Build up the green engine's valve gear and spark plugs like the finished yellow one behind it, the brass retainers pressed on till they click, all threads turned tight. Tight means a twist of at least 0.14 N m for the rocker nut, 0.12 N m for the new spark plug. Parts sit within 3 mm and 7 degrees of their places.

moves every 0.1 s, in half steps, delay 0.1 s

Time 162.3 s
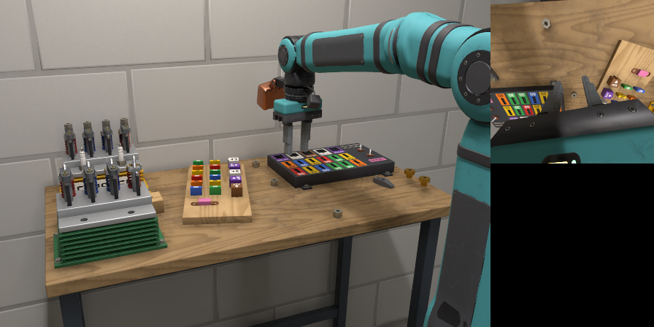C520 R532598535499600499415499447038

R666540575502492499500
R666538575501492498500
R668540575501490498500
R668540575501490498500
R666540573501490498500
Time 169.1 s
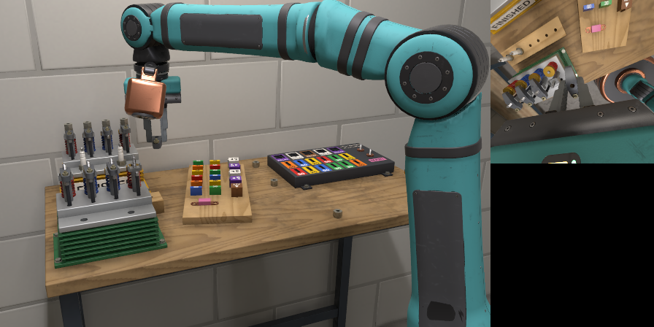C520 R448578497500600500598500519020

R445516473500470500500
R473518486500484500500
hold
hold
hold
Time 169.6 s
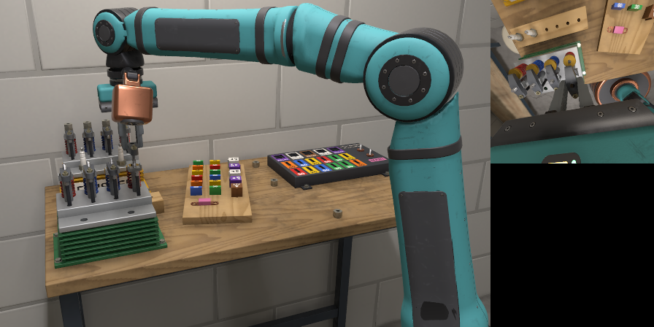C520 R439580493500600500593500536020

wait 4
R506498500
hold
R506496502
hold
hold
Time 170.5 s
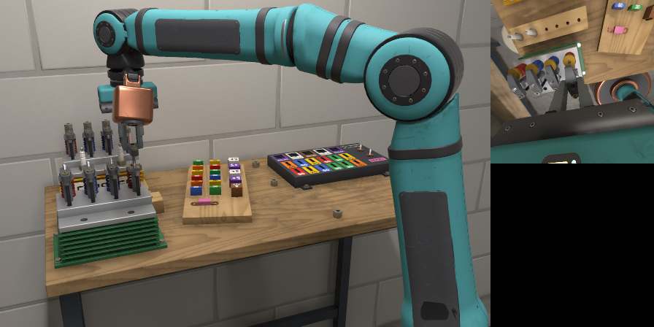C520 R439581493500600500593500536020

hold
hold
R504508499
R504518499
R502532499
R502540499
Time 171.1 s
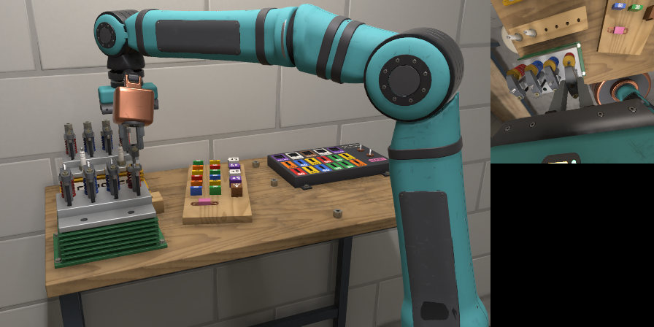C520 R439582493500600500593500536020

R502538499
R503534497
R503520497
hold
hold
